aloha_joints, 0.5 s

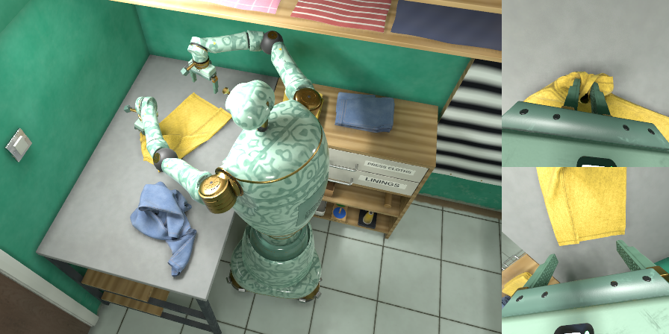R joints 112 33 -96 84 -117 110 -79, 567 -180 185, 0 0 -100, 100 7 0, 110. L joints 78 0 -54 42 67 -98 -106, 698 96 29, 28 5 -96, 20 -98 1, 20. Torso joints 259. Base. Camera -426 648 1501, 36 -40 -84, -77 -64 -2
[1.361, 0.008, -0.944, 0.725, 1.169, -1.703, -1.854, 0.18, 1.949, 0.572, -1.673, 1.473, -2.040, 1.925, -1.373, 1.00, 0.259, 0.000, 0.000, 0.000]

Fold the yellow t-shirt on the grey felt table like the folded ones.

[1.358, 0.025, -0.957, 0.772, 1.132, -1.676, -1.837, 0.30, 1.949, 0.572, -1.673, 1.473, -2.040, 1.924, -1.372, 1.00, 0.259, 0.000, 0.000, 0.000]
